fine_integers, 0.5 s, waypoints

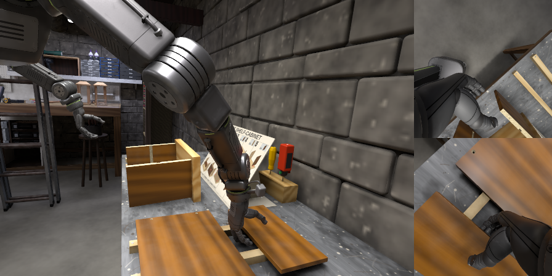R 485 -457 43, 66 -39 -64, -55 32 -77, 56, tips 13 5 104, 18 73 106, 4 74 106, -11 74 102, -22 74 92. L 418 298 231, 77 -47 -42, 36 -22 91, 56, tips 13 -5 104, 17 -73 106, 3 -74 105, -11 -74 102, -23 -75 92. Base. Camera -55 -703 406, 76 62 -19, 64 -77 5
48458,-45694,4295,-12480,21901,-10285,5638,1272,456,10427,1826,7319,10589,360,7389,10575,-1064,7425,10181,-2248,7394,9199,41847,29796,23139,18017,10103,6424,5587,1254,-508,10414,1708,-7321,10553,296,-7389,10534,-1051,-7383,10218,-2297,-7546,9156,0,0,0

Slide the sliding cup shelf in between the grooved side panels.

48956,-45975,4254,-11425,20107,-12301,5645,1280,381,10423,1726,7319,10488,358,7382,10479,-1062,7429,10177,-2288,7597,9198,41867,29822,23120,18021,10104,6427,5589,1260,-516,10416,1711,-7335,10553,292,-7392,10535,-1059,-7361,10215,-2299,-7565,9175,2,1,-2
